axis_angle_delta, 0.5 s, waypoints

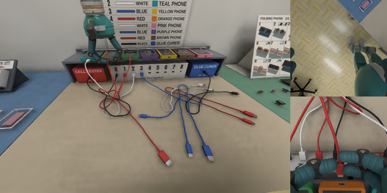R 539 -237 116, 2 -6 -100, 62 78 -3, 4, tips 0 -10 130, 12 8 130, -12 13 132. L 346 331 491, 0 0 -100, 0 -100 0, 126, tips 0 75 145, 12 -74 147, -12 -74 147. Base. Head -46 39. Camera 168 -61 254, 54 -56 -63, -72 -70 0

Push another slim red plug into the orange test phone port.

right position: 0.8 -0.5 -0.1; rotation: -0.83 -0.51 -0.22 2.1; gripper: 0.0; thumb: 0.0 1.2 -0.8; index: 0.0 -0.9 -0.6; middle: 0.0 -1.3 -0.8
left position: 0.0 0.0 0.0
head: 0.1 0.0
